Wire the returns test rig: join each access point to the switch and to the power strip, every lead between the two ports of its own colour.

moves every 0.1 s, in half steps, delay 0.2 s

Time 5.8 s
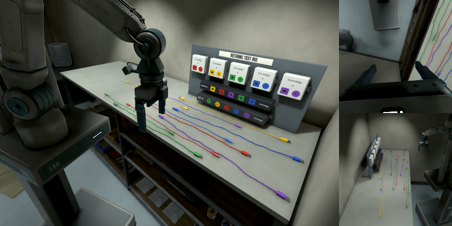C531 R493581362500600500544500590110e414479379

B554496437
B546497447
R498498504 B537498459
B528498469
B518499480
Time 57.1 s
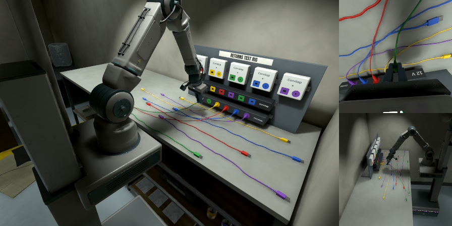C531 R550621484527594521437501578012e499500425

R518522521
R508508509
hold
hold
hold
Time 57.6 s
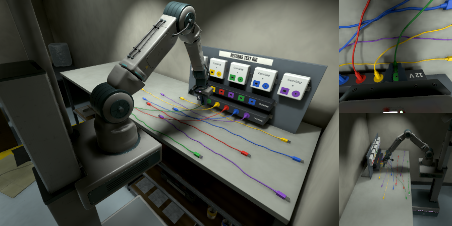C531 R557628493524594525427501568012e510510427

R506500508501500502500
R514500517
R518500519
R514502517
R512500514
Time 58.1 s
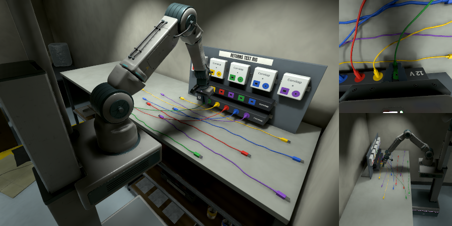C531 R559628495523594525427500568012e511511427

R513500512
R512500511
R512500511
R510498512
R513498515
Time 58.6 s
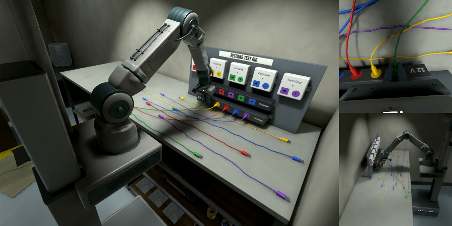C531 R562628498523594525427500568012e514514428

R515500518
R518500521
hold
hold
R508500509
